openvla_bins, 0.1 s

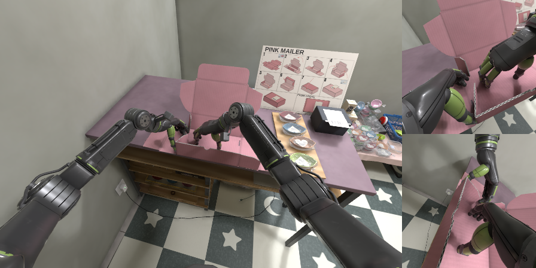R 29 46 738, 0 70 72, -91 -30 29, 83, tips 14 0 124, 21 95 125, 3 100 125, -13 95 121, -28 95 107. L -79 23 740, 42 73 54, -28 67 -69, 83, tips 4 4 122, 20 -99 124, 4 -88 125, -12 -100 122, -28 -100 104. Base. Head 3 46. Camera 1369, 0 -71 -70

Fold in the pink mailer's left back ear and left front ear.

128 128 128 128 128 128 177 129 128 128 128 128 128 128 127 128 128 128 128 128 128 128 128 128 128 128 128 128 253 128 131 127 128 126 127 128 127 128 128 128 128 128 128 128 128 128 128 128 128
